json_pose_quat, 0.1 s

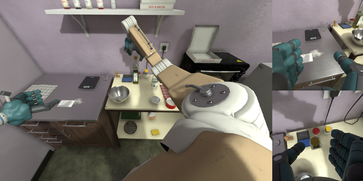R 658 -615 325, 29 -48 -83, -85 -53 0, 74, tips 0 -52 180, 43 48 183, 14 48 183, -14 48 183, -43 48 183. L 747 65 197, 52 -76 -39, -83 -56 -3, 95, tips 0 62 180, 43 -59 183, 14 -59 183, -14 -59 183, -43 -59 183. Camera 83 -61 641, 53 -51 -68, -69 -72 0
{"right": {"position": [0.658, -0.615, 0.325], "rotation": [0.143, 0.836, -0.466, 0.254], "gripper": 0.074, "thumb": [0.000, -0.052, 0.180], "index": [0.043, 0.048, 0.183], "middle": [0.014, 0.048, 0.183], "ring": [-0.014, 0.048, 0.183], "little": [-0.043, 0.048, 0.183]}, "left": {"position": [0.747, 0.065, 0.197], "rotation": [0.251, 0.731, -0.399, 0.493], "gripper": 0.095, "thumb": [0.000, 0.062, 0.180], "index": [0.043, -0.059, 0.183], "middle": [0.014, -0.059, 0.183], "ring": [-0.014, -0.059, 0.183], "little": [-0.043, -0.059, 0.183]}}

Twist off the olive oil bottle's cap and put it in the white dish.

{"right": {"position": [0.660, -0.615, 0.322], "gripper": 0.068, "thumb": [0.000, -0.047, 0.180], "index": [0.043, 0.043, 0.183], "middle": [0.014, 0.043, 0.183], "ring": [-0.014, 0.043, 0.183], "little": [-0.043, 0.043, 0.183]}, "left": {"index": [0.043, -0.059, 0.184], "middle": [0.014, -0.059, 0.184], "ring": [-0.014, -0.059, 0.184], "little": [-0.043, -0.059, 0.184]}}
